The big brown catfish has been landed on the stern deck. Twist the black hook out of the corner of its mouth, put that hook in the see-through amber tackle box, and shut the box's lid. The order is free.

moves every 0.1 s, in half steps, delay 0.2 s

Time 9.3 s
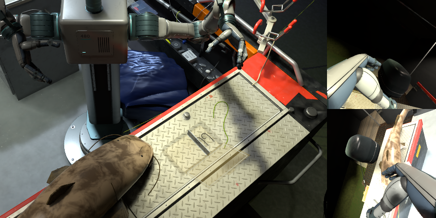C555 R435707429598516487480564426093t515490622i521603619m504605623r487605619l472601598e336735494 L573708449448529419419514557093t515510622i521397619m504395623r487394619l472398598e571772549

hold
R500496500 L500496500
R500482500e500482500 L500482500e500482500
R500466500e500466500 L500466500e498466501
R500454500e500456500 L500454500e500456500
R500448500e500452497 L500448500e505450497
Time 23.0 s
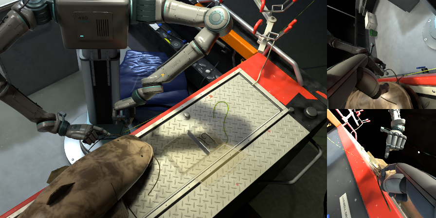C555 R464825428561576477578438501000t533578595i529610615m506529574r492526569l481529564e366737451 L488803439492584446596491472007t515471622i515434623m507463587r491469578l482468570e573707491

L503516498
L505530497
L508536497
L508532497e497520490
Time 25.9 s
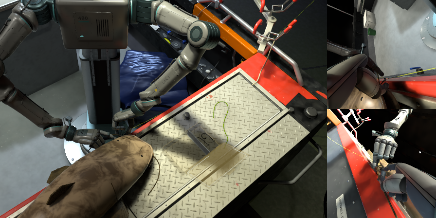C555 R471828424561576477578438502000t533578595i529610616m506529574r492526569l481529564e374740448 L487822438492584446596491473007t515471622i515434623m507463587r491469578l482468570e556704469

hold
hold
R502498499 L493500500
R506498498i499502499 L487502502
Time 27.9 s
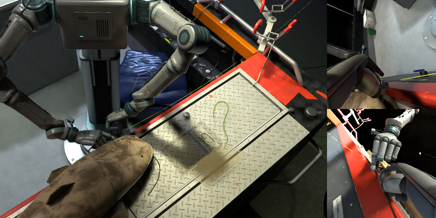C555 R473828423562575477578437503000t533578595i527606617m506529574r492526569l481529564e375740447 L482823438493584446596491473004t515467622i515434623m507463587r491469578l482468570e548704463

R509494499i500515493 L492494503498500501500t500480492
R498494501i500516493 L492492499498494501500t500481492
R487496507i501516493 L490490493500488500500t500482492
R479496508i501515492 L489490488500484500500t500485493
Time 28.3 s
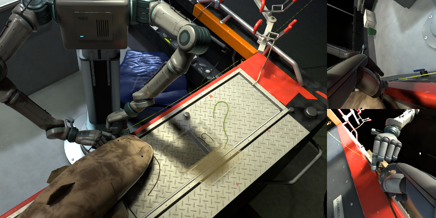C555 R473829423561576477578438503000t533578595i528607617m506529574r492526569l481529564e375740447 L482823437493584445597492476001t515465621i515434623m507463587r491469578l482468570e547703463

R471496508502500499500 L489490488498480501500t499490495
R464490501502496499500i502512493 L491490491498472501500t497495497
R457484489500492500500i501510494e488476501 L494492492498466501500t496499499
R455482478500488500500i501510494e490470500 L496496491498462501500t496501499
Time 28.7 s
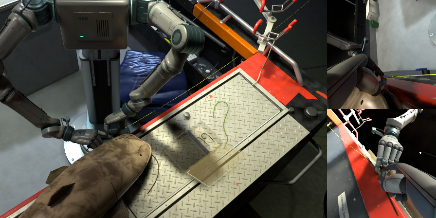C555 R465828424561576479578438504000t533578595i529617612m506529574r492526569l481529564e372738448 L480822435503584445600493494000t517457618i515434623m507463587r491469578l482468570e540700460

R454486469500488500500i502505497 L497498492501462502500t496504501
R458484461500488500500i501497502 L498498494501462502500t496506502
R463484462500488500500i500491505 L498498494498462501500t497508503
R468486466500490500500i499489506 L497500495498462501500t498508503
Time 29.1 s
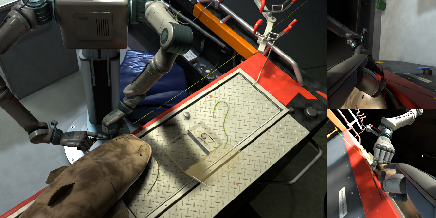C555 R456824417563576484578438511000t533578595i530622609m506529574r492526569l481529564e371732447 L480822433518584448597494523000t513462619i515434623m507463587r491469578l482468570e530699457

R476490473500492500500i499491505 L499498496498464501500t501507502e479508491
R487496485 L506496498498466501500t502505501
L513496498497468502500
L518494497497472502500t502502501
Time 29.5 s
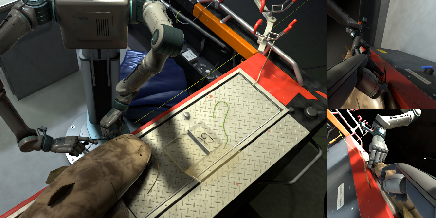C555 R451822413564576487577438515000t533578595i529612615m506529574r492526569l481529564e373729446 L481821433529584453589495546005t513469621i515434623m507463587r491469578l482468570e525700454

L521494495496478501500
L527496486497492500500
L531496478i499501500
L535494473498504501500
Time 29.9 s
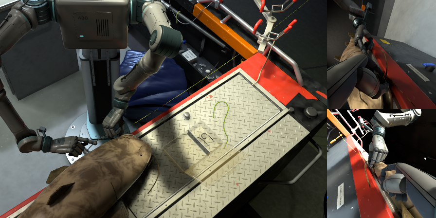C555 R451822413564576487577438515000t533578595i529611616m506529574r492526569l481529564e373729446 L485820432535583457581496558008t515471622i517433623m507463587r491469578l482468570e525700454

L535494470498506501500
L533494467497504500500
L531492468497504500500
L531492468497504500500i497498500
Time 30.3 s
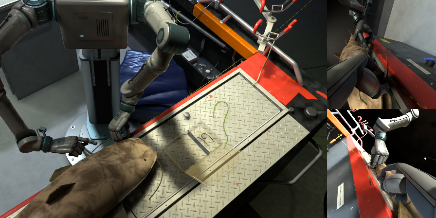C555 R452822413564576487577438515000t533578595i529611616m506529574r492526569l481529564e373729446 L492820427533583456584496554006t515471622i517436623m507463587r491469578l482468570e530698457

L529494472497502500500
L510498486i497497500
L493502500i496497500
L484504509497498500500i496497500e490510493
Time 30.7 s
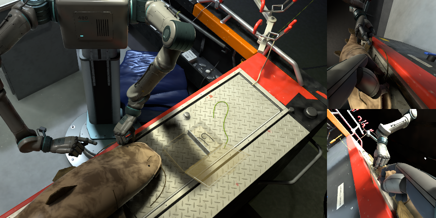C555 R452822413564576487577438515000t533578595i529611616m506529574r492526569l481529564e373729446 L495820425532583455585496553007t515471622i516436623m507463587r491469578l482468570e534697458

L484504509497496500500i496497500e493510493
Re505496497 Li497497500e494508495
Li498499500
Li500501500
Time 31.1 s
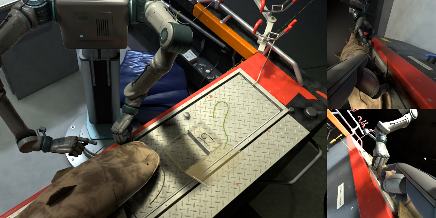C555 R452822413564576487577438515000t533578595i529611616m506529574r492526569l481529564e374729446 L493821426533583455584496555008t515471622i515432623m507463587r491469578l482468570e532699457

hold
L498500501498498501500t500494500
L493500500497486502500
L489500498495476503500
